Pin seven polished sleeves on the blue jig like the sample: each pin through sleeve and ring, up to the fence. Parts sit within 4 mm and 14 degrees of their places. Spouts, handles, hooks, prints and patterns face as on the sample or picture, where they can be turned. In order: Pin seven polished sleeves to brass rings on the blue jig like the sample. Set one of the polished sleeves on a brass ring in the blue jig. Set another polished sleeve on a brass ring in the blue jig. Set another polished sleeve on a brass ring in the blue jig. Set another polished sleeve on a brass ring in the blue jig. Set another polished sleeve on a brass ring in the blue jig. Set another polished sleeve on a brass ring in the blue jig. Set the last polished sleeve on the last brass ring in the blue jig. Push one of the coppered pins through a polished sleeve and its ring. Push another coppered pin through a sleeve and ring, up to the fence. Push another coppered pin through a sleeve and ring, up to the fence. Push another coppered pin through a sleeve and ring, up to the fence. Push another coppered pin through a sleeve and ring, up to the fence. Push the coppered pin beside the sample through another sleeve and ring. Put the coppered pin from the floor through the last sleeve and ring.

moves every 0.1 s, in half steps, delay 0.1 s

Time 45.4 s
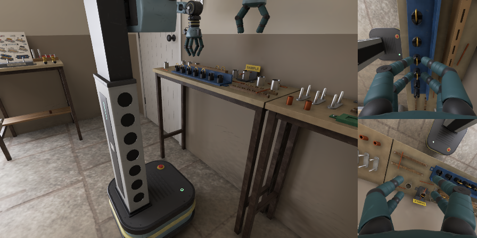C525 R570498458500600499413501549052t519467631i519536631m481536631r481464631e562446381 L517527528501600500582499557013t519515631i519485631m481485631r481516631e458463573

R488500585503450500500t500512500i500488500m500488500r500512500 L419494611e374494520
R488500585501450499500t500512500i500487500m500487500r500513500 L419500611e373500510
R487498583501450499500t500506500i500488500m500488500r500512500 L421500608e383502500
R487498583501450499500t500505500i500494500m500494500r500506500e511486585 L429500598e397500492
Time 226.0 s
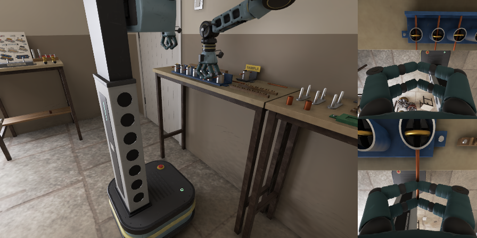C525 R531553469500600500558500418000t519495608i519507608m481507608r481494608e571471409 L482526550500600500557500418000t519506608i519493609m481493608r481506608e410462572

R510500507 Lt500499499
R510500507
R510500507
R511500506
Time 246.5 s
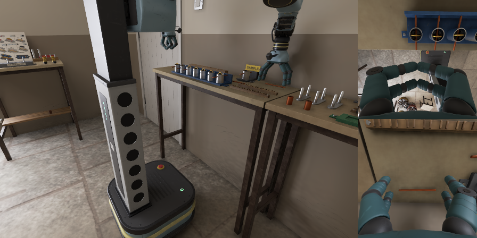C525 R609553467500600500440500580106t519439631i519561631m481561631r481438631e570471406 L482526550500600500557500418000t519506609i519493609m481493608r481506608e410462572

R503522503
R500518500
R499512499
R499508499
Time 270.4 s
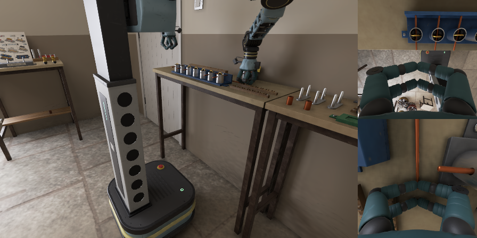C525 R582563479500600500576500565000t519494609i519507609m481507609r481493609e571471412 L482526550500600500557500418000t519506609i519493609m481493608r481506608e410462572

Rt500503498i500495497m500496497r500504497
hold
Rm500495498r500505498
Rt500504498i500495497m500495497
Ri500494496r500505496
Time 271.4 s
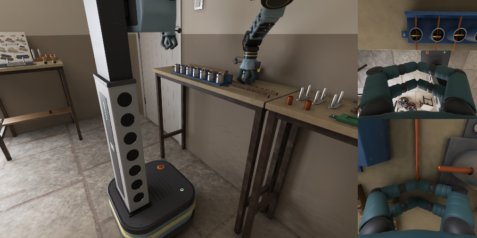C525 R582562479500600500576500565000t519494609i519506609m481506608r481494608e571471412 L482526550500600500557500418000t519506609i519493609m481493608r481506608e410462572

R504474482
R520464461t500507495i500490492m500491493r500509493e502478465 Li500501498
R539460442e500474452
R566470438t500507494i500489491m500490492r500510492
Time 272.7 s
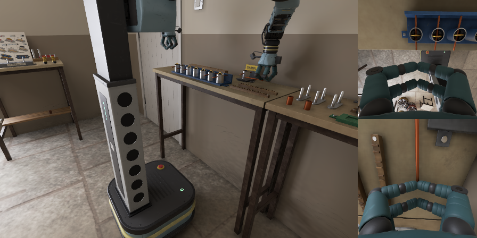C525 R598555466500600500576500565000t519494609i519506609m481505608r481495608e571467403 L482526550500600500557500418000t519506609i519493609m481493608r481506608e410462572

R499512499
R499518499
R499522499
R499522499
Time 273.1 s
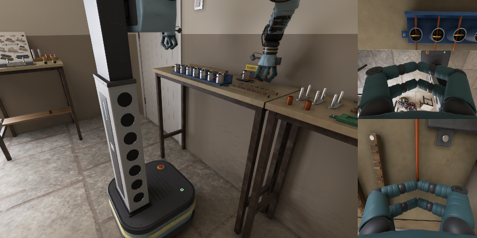C525 R599557466500600500576500565000t519494609i519506609m481505608r481495608e571468404 L482526550500600500557500418000t519506609i519493609m481493608r481506608e410462572

R499522499
R499518499
R499514499
R499510499
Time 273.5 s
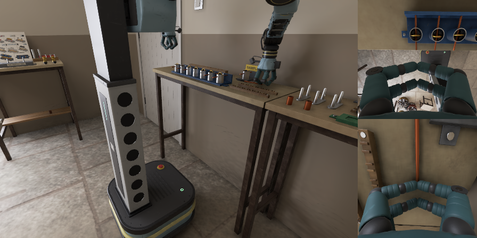C525 R599561466500600500576500565000t519494609i519506609m481505608r481495608e571469405 L482526550500600500557500418000t519506609i519493609m481493608r481506608e410462572

Rt500507495i500490492m500491493r500509493
R499502499t500502499i500496498m500497498r500503498
Rt500499500i500501500m500501500r500499500
Rt500496500i500504500m500503500r500497500
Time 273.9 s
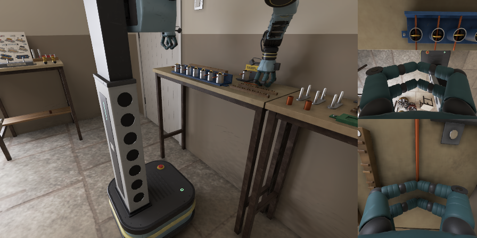C525 R599562466500600500576500565000t519494609i519506609m481505608r481495608e570470405 L482526550500600500557500418000t519506609i519493609m481493608r481506608e410462572

Rt500494500i500506500m500505500r500495500
Rt500491500i500509500m500508500r500493500
Rt500494500i500506500r500493500
hold
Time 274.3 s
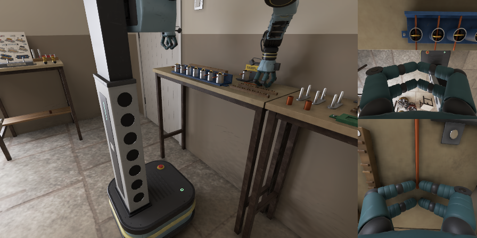C525 R599562466500600500576500565007t519488609i519512609m481510609r481490609e570470405 L482526550500600500557500418000t519506609i519493609m481493608r481506608e410462572

hold
hold
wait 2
R491488508
R481476518
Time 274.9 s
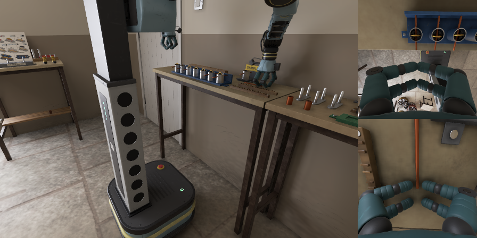C525 R599562466500600500576500565014t519485609i519515609m481515609r481485609e570470405 L482526550500600500557500418000t519506609i519493609m481493608r481506608e410462572

R471462531
R467456535
R473472529
R484492515 Lr500499499
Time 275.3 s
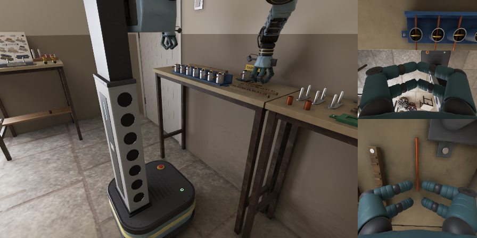C525 R596558470500600500576500565014t519485609i519515609m481515609r481485609e571468406 L483526550500600500557500418000t519506609i519493609m481493608r481506608e410462572

R493504504
hold
hold
hold
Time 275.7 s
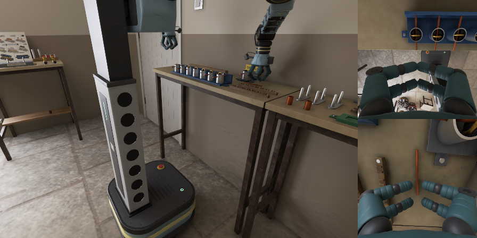C525 R593557473500600500576500565014t519485609i519515609m481515609r481485609e571468407 L482526550500600500557500418000t519506609i519493609m481493608r481507608e410462572

R499508499
R499514499 Lr500498499
R500522497
R500522497
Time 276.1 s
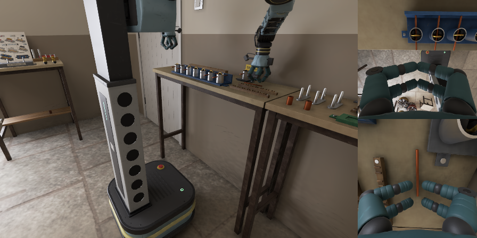C525 R593558473500600500576500565014t519485609i519515609m481515609r481485609e571468408 L482526550500600500557500418000t519506609i519493609m481493608r481507608e410462572

R499522499
R499520499
R499514499
R499508499500500500500
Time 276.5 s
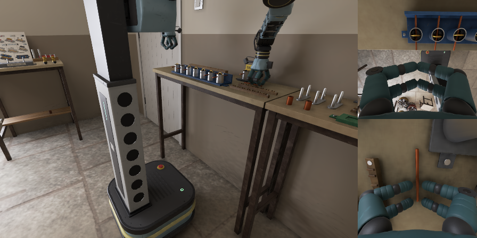C525 R593562473500600500576500565014t519485609i519515609m481515609r481485609e571470409 L482526550500600500557500418000t519506609i519493609m481493608r481506608e410462572

hold
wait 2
Rt500505500i500495500m500495500r500505500
hold
Rt500505500i500495500m500495500
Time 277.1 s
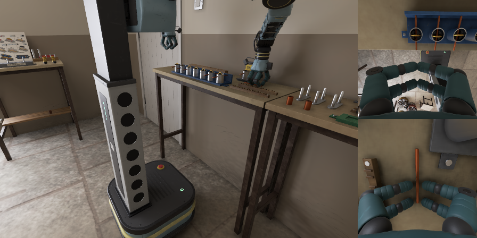C525 R593563473500600500576500565012t519486609i519514609m481514609r481486609e571471409 L482526550500600500557500418000t519506609i519493609m481493608r481506608e410462572

Rt500505500i500495500m500495500r500505500
Rt500505500i500495500m500495500r500505500
Rt500505500i500495500m500495500
Rt500501500i500499500m500499500
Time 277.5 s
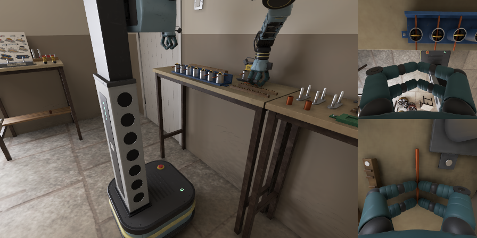C525 R593563473500600500576500565000t519493609i519508609m481508609r481492609e571471409 L482526550500600500557500418000t519506609i519493609m481493608r481506608e410462572

Rt500502498i500496497m500497497r500503498
hold
Rt500503498i500495497m500496497r500503498
Rm500496498
Rt500503498m500495498r500504498
Rt500504498i500495497m500495497r500504497
Rt500504497i500494496m500494496r500505496
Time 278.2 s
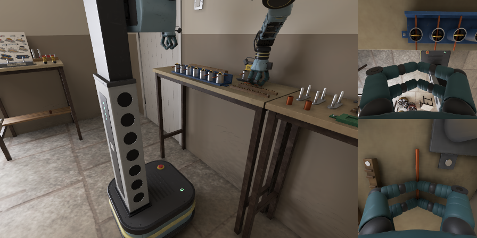C525 R593563473500600500576500565000t519494609i519506609m481506609r481494608e571471409 L482526550500600500557500418000t519506609i519493609m481493608r481506608e410462572

hold
Rt500505497i500493495m500493496r500506496
R500498497
Rt500506496i500492494m500492494r500507495
R499494499t500506495i500491493r500508494
R494490500500502500500m500491493
R486484500500506500500t500507495i500490492m500490492r500509493
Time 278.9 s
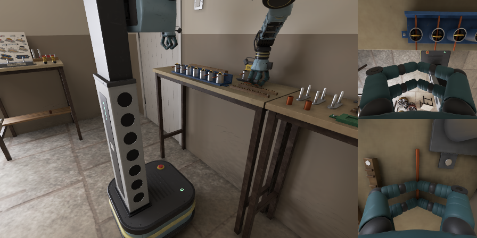C525 R593562473500600500576500565000t519494609i519506609m481506609r481494609e571471409 L483526550500600500557500418000t519506609i519493609m481493608r481506608e410462572

R459466504500520500500e503476494
R428446509500536500500t500508494i500489491m500489491r500510492
R392424516500556500500
R367414522499568501500t500508493i500488490m500488490r500511491
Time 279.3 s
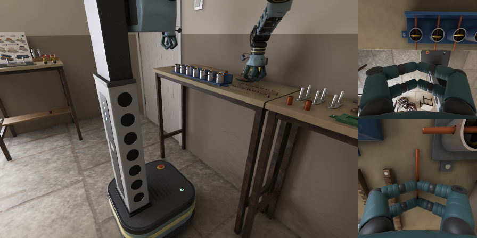C525 R586556474500600500584500554000t519494609i519506609m481506609r481494609e571467407 L483526550500600500557500418000t519506609i519493609m481493608r481506608e410462572

R353418524500578503500
R348434526500580503500t500509493i500487489m500487489r500512490
R351456529499582501500
R353476530499582501500
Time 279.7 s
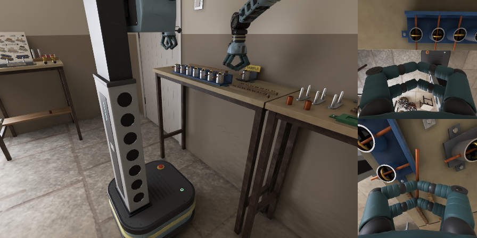C525 R566545477500600500598500519000t519494609i519506609m481506609r481494609e571461406 L482526550500600500557500418000t519506609i519493609m481493608r481506608e410462572

R355490533499584501500
R357496534500584503500e495508586
R361498538500582503500
R365498540501582501500
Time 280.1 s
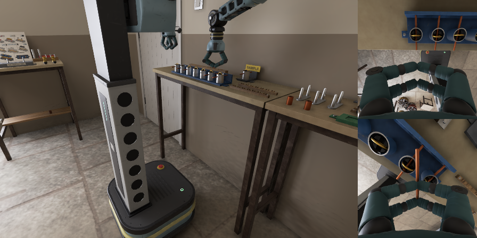C525 R539542484500600500594499466000t519494609i519506609m481506609r481494609e571462417 L482526550500600500557500418000t519506609i519493609m481493608r481506608e410462572

R371498540501580501500
R381498539501576501500
R405498532501562501500
R432500522500546503500
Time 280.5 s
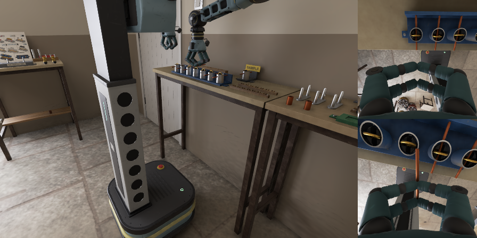C525 R520542490501600500574499432000t519494609i519506609m481506609r481494609e567465434 L482526550500600500557500418000t519506609i519493609m481493608r481506608e410462572

R460510511499528501500
R482524504
R494544500
R499558499
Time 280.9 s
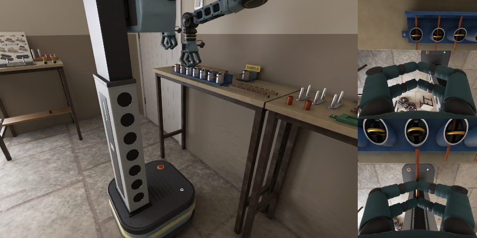C525 R511544494500600499558499418000t519494609i519506609m481506609r481494609e564468442 L482526550500600500557500418000t519506609i519493609m481493608r481506608e410462572

R500554497503500500500
R500538497
R499520496
R500508497
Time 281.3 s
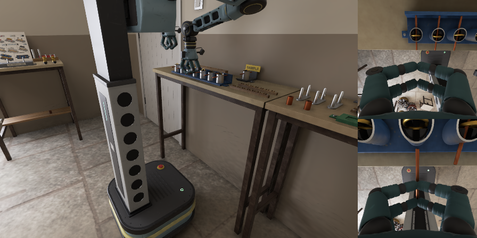C525 R511552494500600500558500418000t519494609i519506609m481506609r481494609e563472443 L482526550500600500557500418000t519506609i519493609m481493608r481506608e410462572

hold
R500500497
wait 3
R503500500
R506500503
R508498506
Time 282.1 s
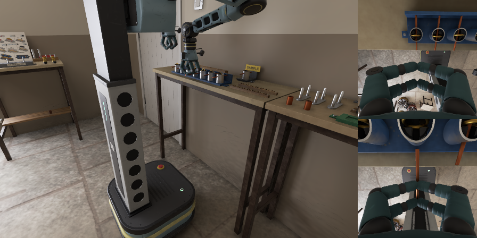C525 R511553494500600500558500418000t519494609i519506609m481506609r481494609e563473443 L482526550500600500557500418000t519506609i519493609m481493608r481506608e410462572

R511498506
R511498506
R511500506
R511500506
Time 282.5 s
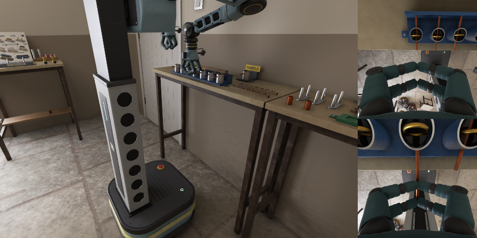C525 R513553495500600500558500418000t519494609i519506609m481506609r481494609e563473442 L482526550500600500557500418000t519506609i519493609m481493608r481506608e410462572

R511500506
R511498506
R511498506
R511498506
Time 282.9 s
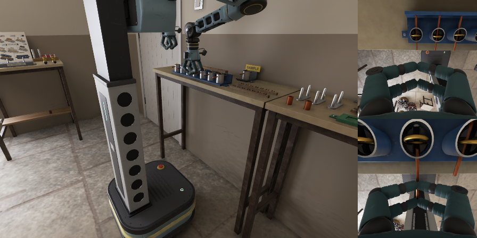C525 R515553496500600500558500418000t519494609i519506609m481506609r481494609e563473442 L482526550500600500557500418000t519506609i519493609m481493608r481506608e410462572

R510500504
R510500504
R511500506
R511498506
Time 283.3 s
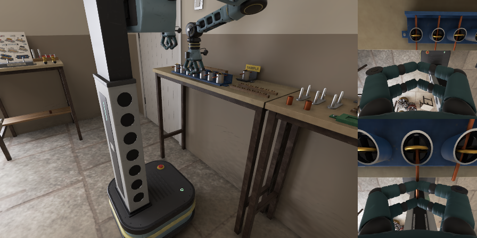C525 R517553498500600500558500418000t519494609i519506609m481506609r481494609e563472442 L482526550500600500557500418000t519506609i519493609m481493608r481506608e410462572

R511498506
R511498506
R511500506
R511500506
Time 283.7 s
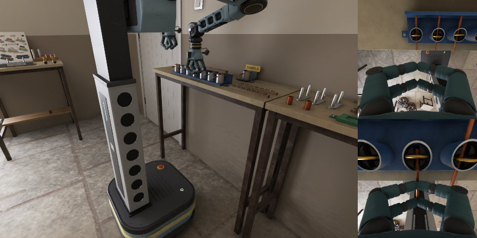C525 R519553499500600500558500418000t519494609i519506609m481506609r481494609e563472442 L482526550500600500557500418000t519506609i519493609m481493608r481506608e410462572

R510500504
R510498504
R510498504
hold
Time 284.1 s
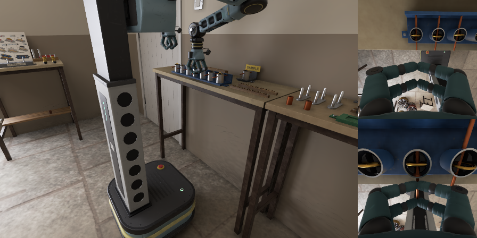C525 R521553500500600500558500418000t519494609i519506609m481506609r481494609e563472442 L482526550500600500557500418000t519506609i519493609m481493608r481506608e410462572

hold
R499500499
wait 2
Rt500507495i500490492m500490492r500509493
Rt500502498i500496497m500496497r500503497
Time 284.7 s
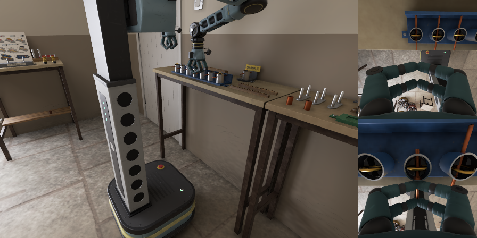C525 R521553501500600500558500418000t519494609i519506609m481506609r481494609e563472442 L482526550500600500557500418000t519506609i519493609m481493608r481506608e410462572

Rt500499500i500501500m500501500r500499500
Rt500496500i500504500m500504500r500497500
Rt500494500i500506500m500506500r500494500
Rt500493500i500507500m500507500r500493500
hold
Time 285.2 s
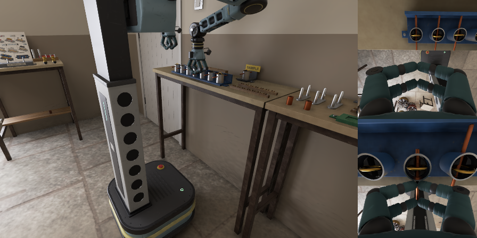C525 R521553501500600500558500418002t519491609i519509609m481509609r481491609e563472442 L482526550500600500557500418000t519506609i519493609m481493608r481506608e410462572

hold
hold
R497498494
R493498493
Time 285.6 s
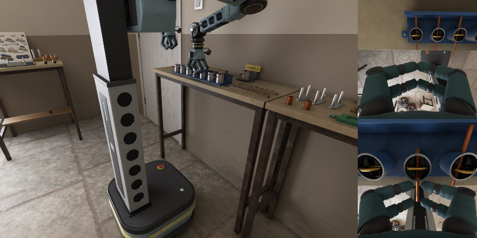C525 R521553501500600500558500418011t519486609i519514609m481514609r481486609e563472442 L482526550500600500557500418000t519506609i519493609m481493608r481506608e410462572

R483498486
R472500477
R461500469
R452500463
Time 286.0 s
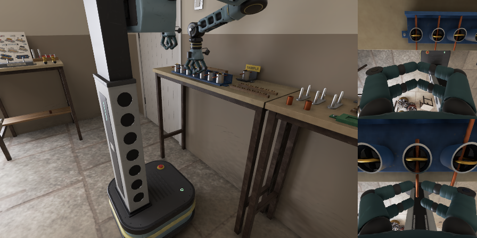C525 R518553499500600500558500418011t519486609i519514609m481514609r481486609e563472442 L482526550500600500557500418000t519506609i519493609m481493608r481506608e410462572

R454500464
R459500467
R475502472
R490506476
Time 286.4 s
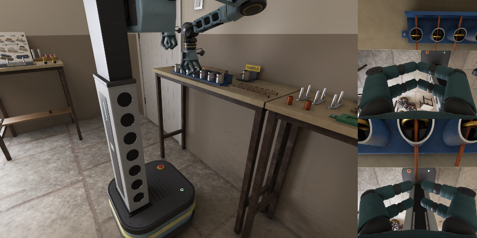C525 R511553493500600500558500418011t519486609i519514609m481514609r481486609e563473442 L482526550500600500557500418000t519506609i519493609m481493608r481506608e410462572

R503510477
R509512480
R509508486
R507504493
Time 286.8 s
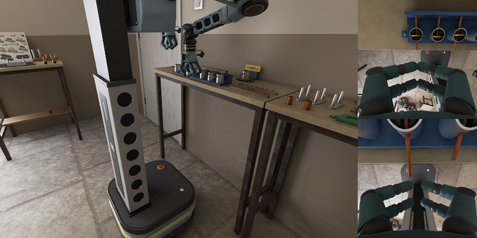C525 R511555490500600500558500418011t519486609i519514609m481514609r481486609e563474441 L482526550500600500557500418000t519506609i519493609m481493608r481506608e410462572

R508500500
R511500506
R514498509e500490503
R518498510
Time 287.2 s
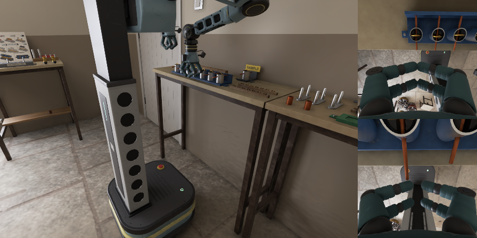C525 R513555490500600500558500418011t519486609i519514609m481514609r481486609e564474440 L482526550500600500557500418000t519506609i519493609m481493608r481506608e410462572

R520498511
R520500511
R517500511
R514500509
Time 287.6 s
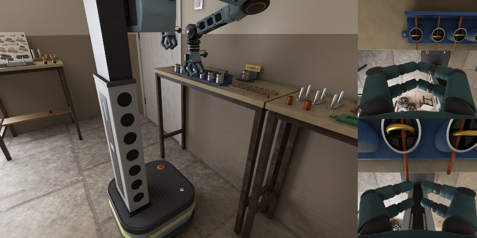C525 R516555493500600500558500418011t519486609i519514609m481514609r481486609e564472440 L482526550500600500557500418000t519506609i519493609m481493608r481506608e410462572

R510500504
hold
R503498500
hold
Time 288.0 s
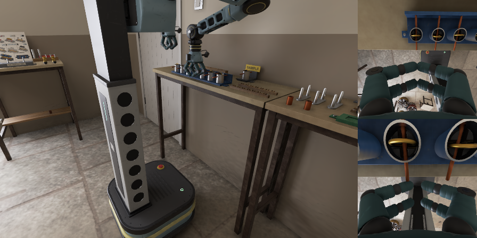C525 R518555494500600500558500418011t519486609i519514609m481514609r481486609e564472440 L482526550500600500557500418000t519506609i519493609m481493608r481506608e410462572

hold
hold
R500496497 L507490499
R500490497 L518482502
R504472493 L538472507
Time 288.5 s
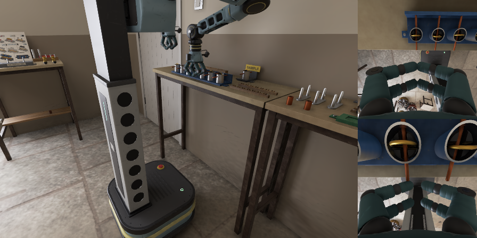C525 R518555494500600500558500418011t519486609i519514609m481514609r481486609e564472440 L483526550500600500557500418000t519506609i519493609m481493608r481506608e410462572

R510452487 L552470510
R530432471 L552476510
R550418451 L540486506
R571408433 L521494502
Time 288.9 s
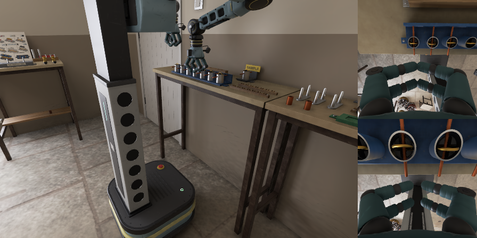C525 R520548492500600500558500418011t519486609i519514609m481514609r481486609e566468436 L490522552499600500557500418000t519506609i519493609m481493608r481506608e417461574

R584406417
R595406409
R598410403
R601422403
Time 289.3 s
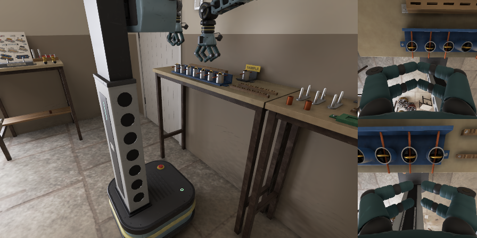C525 R533533480500600501558501418011t519486609i519514609m481514609r481486609e571459416 L493521553500600500557500418000t519506609i519493609m481493608r481506608e420461575

R600438405
R600460405e466494368
R598478406e459502381
R588490413e458506401
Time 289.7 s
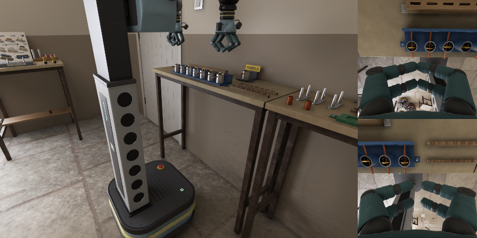C525 R550522465499600501558501418011t519486609i519514609m481514609r481486609e568456391 L493521553500600500557500418000t519506609i519493609m481493608r481506608e420461575

R576496426
R554498447
R534500466
hold
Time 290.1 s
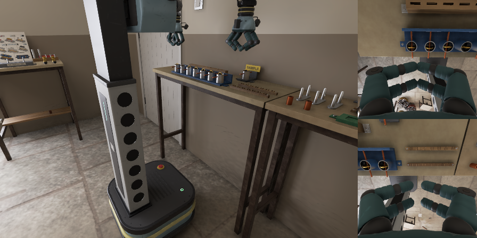C525 R562520453499600501558501418011t519486609i519514609m481514609r481486609e561457376 L493521553500600500557500418000t519506609i519493609m481493608r481506608e420461575

hold
R500500497
hold
hold
B496500500
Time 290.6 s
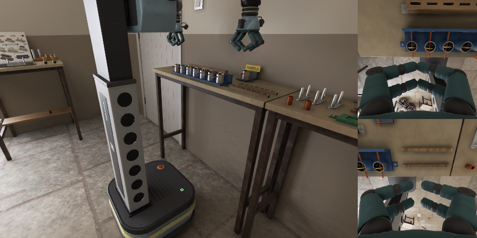C525 R565521450500600500558500418011t519486609i519514609m481514609r481486609e560457374 L493521553500600500557500418000t519506609i519493609m481493608r481506608e420461575

B486500500
B472500500
B458500500
B447500500
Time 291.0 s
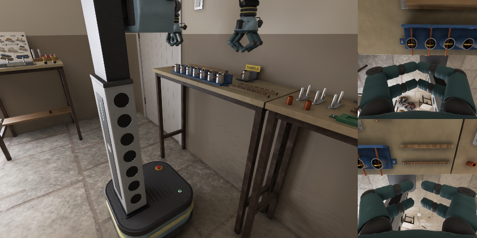C525 R561521448499600499558500418011t519486609i519514609m481514609r481486609e555458371 L489522550499600500557500418000t519506609i519493609m481493608r481506608e415461572

B441501499
B441501499
B444500500
B452500500
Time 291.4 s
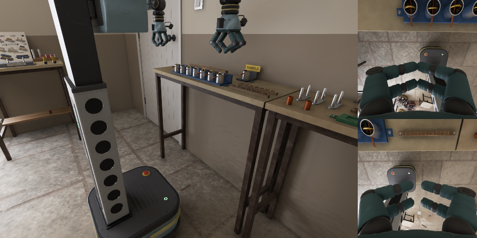C525 R539520432500600500557500418011t519486609i519514609m481514609r481486609e535457357 L467521535500600500557500418000t519506609i519493609m481493608r481506608e395461558

B463500500
R503500500 B477500500
B490500500
hold
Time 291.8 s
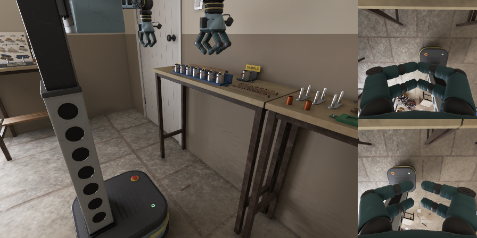C525 R526520423500600500557500418011t519486609i519514609m481514609r481486609e522457348 L454521525500600500557500418000t519506609i519493609m481493608r481506608e382461548

hold
L501500501
hold
hold
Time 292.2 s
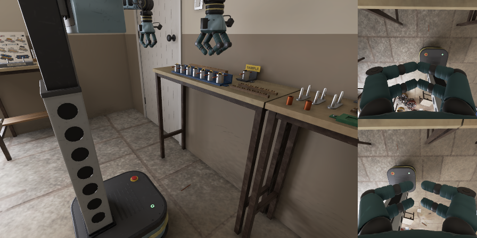C525 R527521424499600500557500418011t519486609i519514609m481514609r481486609e522457347 L455521526499600500557500418000t519506609i519493609m481493608r481506608e382461548

hold
hold
hold
R499502499 L499502499
